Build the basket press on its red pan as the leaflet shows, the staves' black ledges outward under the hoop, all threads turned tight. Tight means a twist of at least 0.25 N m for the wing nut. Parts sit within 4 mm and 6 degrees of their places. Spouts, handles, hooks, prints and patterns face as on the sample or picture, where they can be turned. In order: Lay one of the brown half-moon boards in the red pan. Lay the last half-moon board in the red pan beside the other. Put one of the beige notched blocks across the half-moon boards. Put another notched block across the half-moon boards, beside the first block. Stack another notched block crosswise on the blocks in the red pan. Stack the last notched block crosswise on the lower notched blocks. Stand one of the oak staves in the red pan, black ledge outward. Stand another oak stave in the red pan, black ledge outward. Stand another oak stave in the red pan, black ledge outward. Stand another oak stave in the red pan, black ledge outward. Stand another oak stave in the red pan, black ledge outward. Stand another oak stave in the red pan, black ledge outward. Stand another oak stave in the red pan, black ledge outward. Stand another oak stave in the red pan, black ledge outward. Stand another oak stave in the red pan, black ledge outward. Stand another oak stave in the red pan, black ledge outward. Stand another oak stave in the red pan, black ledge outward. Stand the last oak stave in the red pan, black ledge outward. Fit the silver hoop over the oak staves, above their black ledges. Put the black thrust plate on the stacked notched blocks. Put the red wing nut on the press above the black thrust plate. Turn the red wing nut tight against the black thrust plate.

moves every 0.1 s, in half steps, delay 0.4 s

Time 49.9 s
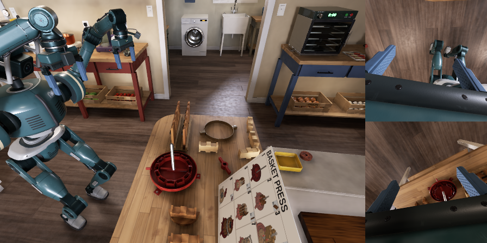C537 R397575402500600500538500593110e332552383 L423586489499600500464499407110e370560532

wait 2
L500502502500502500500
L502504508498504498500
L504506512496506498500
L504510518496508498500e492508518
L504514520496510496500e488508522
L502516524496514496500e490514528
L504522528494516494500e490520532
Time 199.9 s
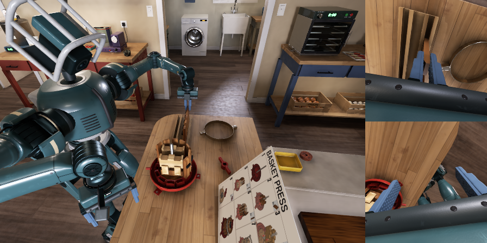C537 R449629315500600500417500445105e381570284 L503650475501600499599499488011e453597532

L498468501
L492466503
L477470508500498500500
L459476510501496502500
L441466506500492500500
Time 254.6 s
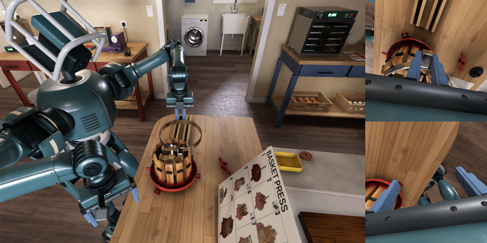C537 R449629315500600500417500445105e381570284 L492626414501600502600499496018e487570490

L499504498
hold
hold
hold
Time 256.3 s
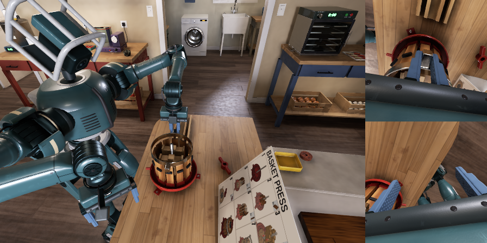C537 R449629315500600500417500445105e381570284 L487638408499600498600500490018e490574483

L500508500
L499510498
L499510498
L500510500
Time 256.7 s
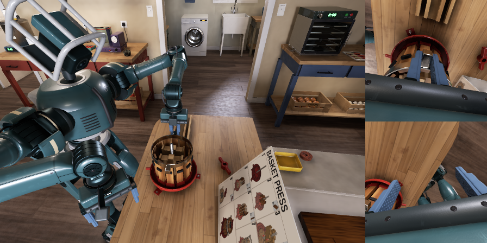C537 R449629315500600500417500445105e381570284 L487641408499600499600501490018e491575483

L500508500
L500508500
L500508500
L500510500
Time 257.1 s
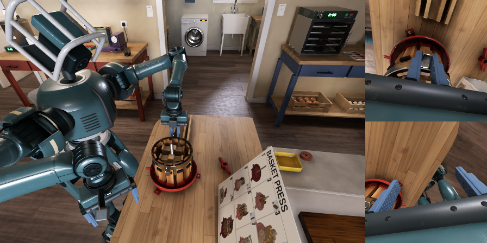C537 R449629315500600500417500445105e381570284 L487643407499600499600500490018e491576483

L499508498
L497504499
hold
hold
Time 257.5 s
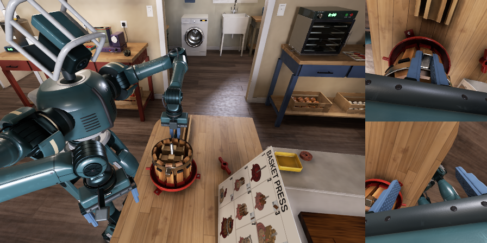C537 R449629315500600500417500445105e381570284 L487645408499600499600500490018e491578483

hold
hold
hold
hold
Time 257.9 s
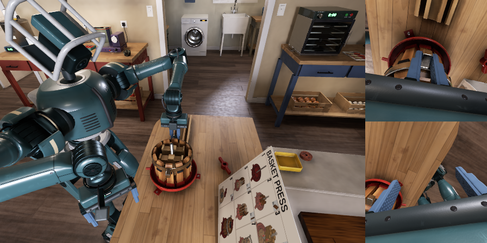C537 R449629315500600500417500445105e381570284 L487646407500600498600500490018e492578482

L500498500498500501500
hold
hold
hold
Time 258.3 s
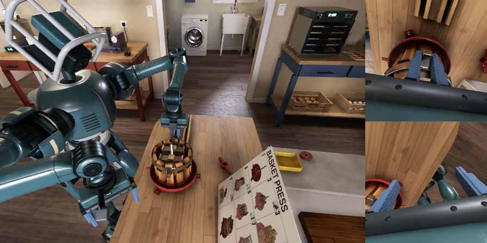C537 R449629315500600500417500445105e381570284 L487646407500600498600500490018e492578482

hold
L500500500500500500513
hold
hold
hold
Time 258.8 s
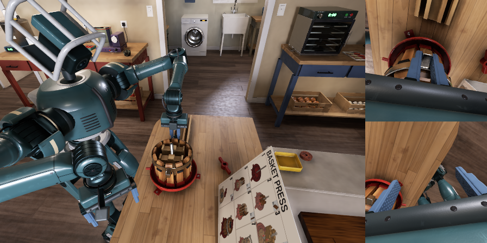C537 R449629315500600500417500445105e381570284 L487646408500600498600500490018e492578483

L500496500
L500488500
L502474499
L502460499
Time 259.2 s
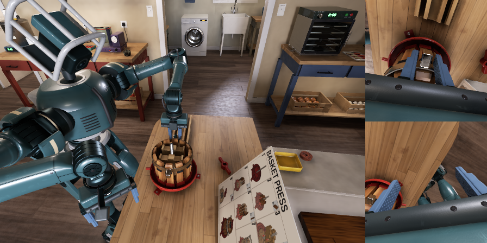C537 R449629315500600500417500445105e381570284 L487646408500600498600500490031e492578482

L508458497500498500500
L517462494498496501500
L534472488496492499529
L552480480492486501500
